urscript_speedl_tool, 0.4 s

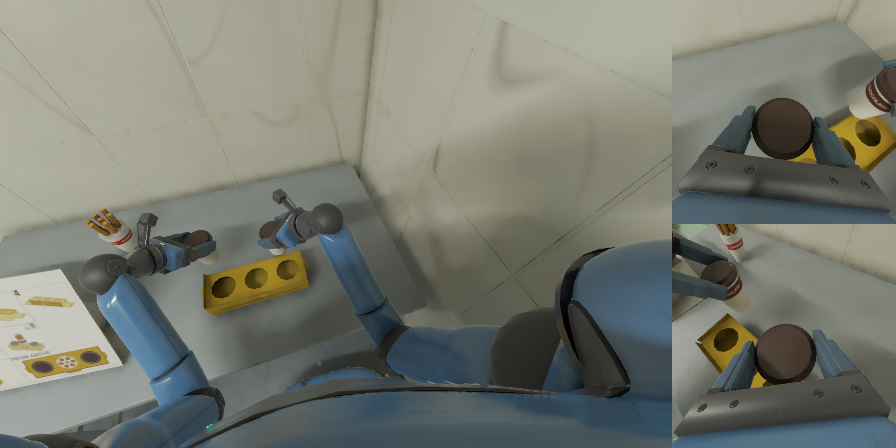R -177 577 397, -70 64 31, 40 0 92, 76. L -375 583 366, 25 65 72, 94 0 -33, 75. Base. Camera 1602, 0 81 59, 100 0 0

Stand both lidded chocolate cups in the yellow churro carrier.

speedl(in_tool([-0.074, -0.080, -0.068, 0.02, 0.00, -0.02]), a=5) # right
rq_move(57) # right
speedl(in_tool([-0.078, 0.153, -0.074, -0.21, 0.02, 0.18]), a=5) # left
rq_move(57) # left
set_base([0.000, 0.000, 0.000])
